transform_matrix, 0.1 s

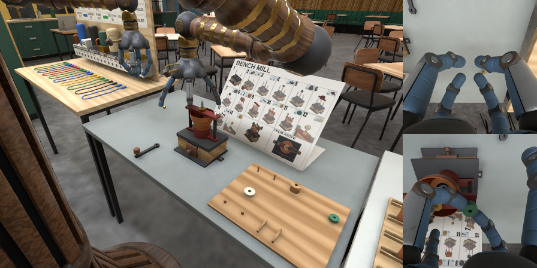R 520 77 982, 0 0 -100, 71 70 0, 20, tips 0 -20 161, 116 0 177, 1 20 162, -115 0 177. L 501 391 1049, 0 0 -100, -71 71 0, 31, tips 0 25 179, 25 0 179, 0 -25 179, -25 0 178. Base. Camera -72 -517 1343, 64 57 -52, 67 -74 0
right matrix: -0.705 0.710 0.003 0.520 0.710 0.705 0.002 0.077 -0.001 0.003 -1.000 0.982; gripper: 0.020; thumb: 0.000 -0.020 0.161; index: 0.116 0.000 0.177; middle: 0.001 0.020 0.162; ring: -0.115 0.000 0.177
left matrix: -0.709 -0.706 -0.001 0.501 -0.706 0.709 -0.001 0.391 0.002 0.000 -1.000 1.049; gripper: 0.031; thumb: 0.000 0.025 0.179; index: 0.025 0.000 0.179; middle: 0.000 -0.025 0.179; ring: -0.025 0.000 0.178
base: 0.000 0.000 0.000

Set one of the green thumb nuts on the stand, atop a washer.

right matrix: -0.705 0.710 0.003 0.520 0.710 0.705 0.002 0.077 -0.001 0.003 -1.000 0.981; gripper: 0.006; thumb: 0.000 -0.012 0.156; middle: -0.001 0.008 0.154
left matrix: -0.709 -0.706 -0.001 0.500 -0.706 0.709 -0.001 0.391 0.002 0.000 -1.000 1.049; thumb: 0.000 0.025 0.178; ring: -0.025 0.000 0.179
